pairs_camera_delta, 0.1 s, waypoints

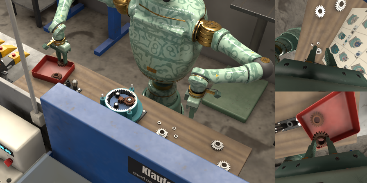R -415 -176 2010, -2 71 70, -82 -41 40, 33. L 241 93 1592, -2 70 71, -40 64 -65, 29. Base. Camera 1404, 3 -71 -71

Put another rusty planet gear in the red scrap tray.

R: position x=-9 y=-6 z=+10 rotation rx=+0.2 ry=-0.1 rz=+0.2 grip=-10 | L: position x=+0 y=+1 z=+0 rotation rx=-0.2 ry=+0.2 rz=-0.5 | base forward=+0 left=+0 turn_left=+0.0
